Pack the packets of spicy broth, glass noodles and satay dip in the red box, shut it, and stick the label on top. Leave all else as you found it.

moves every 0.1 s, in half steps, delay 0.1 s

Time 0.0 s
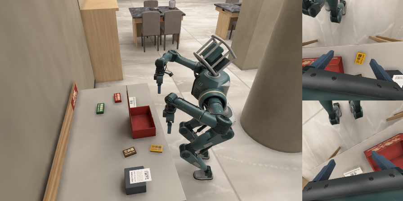C538 R512708560500600499490499401110e538671628 L524721468500600499491499400110e586675426

hold
R500494500 L500494500
R500480500e500482500 L500480500e500482500
R500464500e500464500 L500464500e500464500
R500454500e500454500 L500454500e500454500
R500454500e500454500 L500454500e500454500
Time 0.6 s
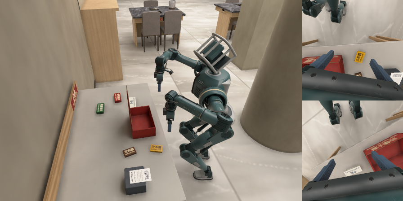C538 R512703560500600499490499401110e538667627 L525715468500600499491499400110e586671426

R500458500e500456500 L500458500e500456500
R500472500e500466502 L500472500e500468498
hold
hold
R500500500 L500500500
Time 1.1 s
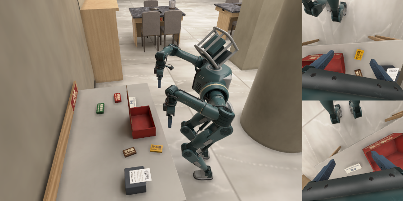C538 R512695560500600499490499401110e538658628 L524708468500600499491499400110e586662426

hold
hold
R501502526501500504468
R501504557501500510500
R499504581500500514500
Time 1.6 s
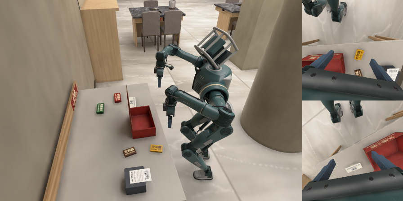C538 R512696565496600500490499401101e539658633 L524708468500600499491499400110e586662426

R502504593502500516500
R501506599504500517500
R501506601502500516500
R501504601502498516500
R501504599502498518500
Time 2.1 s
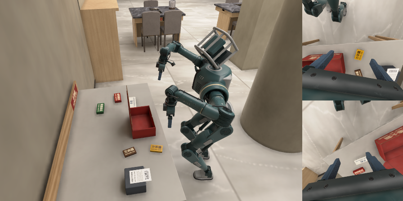C538 R512697591480598501490499400078e550662658 L524708468500600499491499400110e586662426

R501506597504500519500
R501506599504500517500e569520574
R501504599502500516500e576522568
R501502599502500516500e580524563
R501504599504500519500
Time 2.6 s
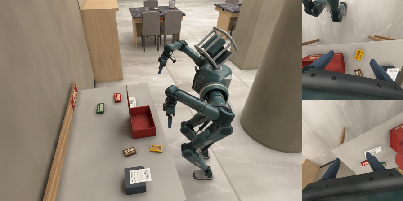C538 R512698615466594503491499400078e565667674 L525708468500600499491499400110e586662426

R500504595502500516500
R501504581502500514500
R502502563503500510500
R500502534501500506500
R498500512
